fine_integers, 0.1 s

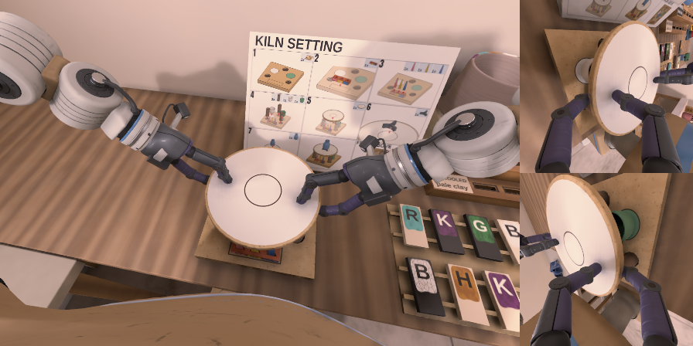R 289 -42 118, -9 66 -75, -10 -75 -65, 17, tips 0 -15 145, 0 18 147. L 309 133 117, 5 -65 -76, -10 -76 65, 18, tips 0 16 145, 0 -18 146. Base. Camera 97 14 479, 55 10 -83, 18 -98 0
28917,-4171,11828,-24172,768,1477,1697,0,-1521,14494,0,1836,14663,30933,13254,11720,24303,-939,1078,1789,0,1641,14455,0,-1808,14620,0,0,0

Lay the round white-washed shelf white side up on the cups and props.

28930,-4195,11813,-24367,810,1510,214,0,-460,14137,0,-862,13213,30942,13241,11602,24448,-960,1094,333,0,519,14095,0,714,13280,-5,13,2
